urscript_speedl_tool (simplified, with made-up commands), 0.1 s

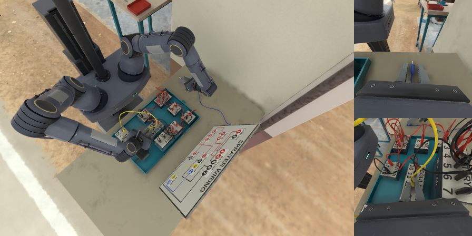R -102 876 274, 32 72 62, 89 0 -46, 10. L 94 919 639, -55 54 63, 75 0 66, 26. Base. Camera 946, 5 93 38, 100 -5 0

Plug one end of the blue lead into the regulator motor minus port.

right: speedl(in_tool([-0.032, 0.000, 0.033, 0.00, 0.00, 0.00]), a=5)
right: rq_move(255)
left: speedl(in_tool([-0.024, -0.006, 0.022, -0.03, -0.03, 0.12]), a=5)
left: rq_move(194)
set_base([0.000, 0.000, 0.00])
